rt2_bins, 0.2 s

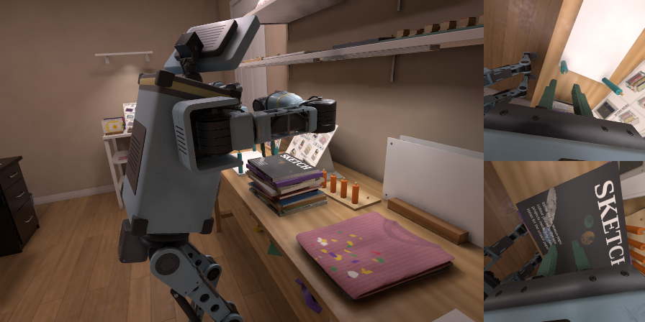R 392 51 191, 10 7 -99, 96 -29 7, 30. L 391 334 242, 2 2 -100, 100 0 2, 30. Base. Camera -222 -908 535, 43 85 -31, 88 -47 -7

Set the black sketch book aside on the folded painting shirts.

0 128 128 128 128 128 128 186 128 128 128 128 128 128 184 125 102 119
